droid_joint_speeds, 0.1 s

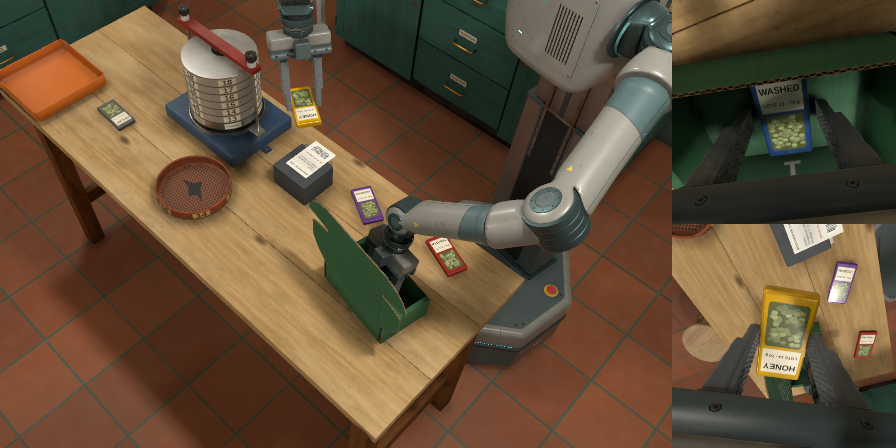R joints 106 48 -105 103 103 -71 -15, 625 -226 377, 9 22 -97, -93 37 0, 55. L joints 76 19 -118 86 60 -54 83, 640 96 21, 24 0 -97, 1 100 0, 72. Torso joints 862. Base. Camera 1237 700 1420, -36 -47 -80, -81 59 2

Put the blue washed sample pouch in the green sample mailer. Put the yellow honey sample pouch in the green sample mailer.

[-0.02, -0.05, -0.01, 0.04, -0.05, 0.05, 0.19, 0.59, 0.02, 0.00, 0.01, 0.03, 0.01, -0.03, 0.02, 0.44, 0.000, 0.000, 0.000, 0.00]
